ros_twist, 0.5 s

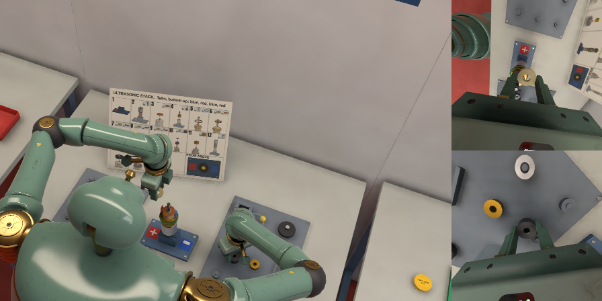R 418 -227 20, -1 0 -100, -73 68 0, 37. L 422 39 248, 0 0 -100, 100 -1 0, 36. Base. Camera -391 -360 1641, 59 15 -79, 33 -94 7

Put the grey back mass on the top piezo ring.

right_twist: {linear: {x: 0.000, y: 0.000, z: 0.000}, angular: {x: 0.00, y: 0.00, z: 0.00}}
right_gripper: {position: 0.031}
left_twist: {linear: {x: -0.025, y: -0.074, z: -0.003}, angular: {x: -0.01, y: -0.01, z: -0.02}}
left_gripper: {position: 0.032}
cmd_vel: {linear: {x: 0.000, y: 0.000}, angular: {z: 0.000}}
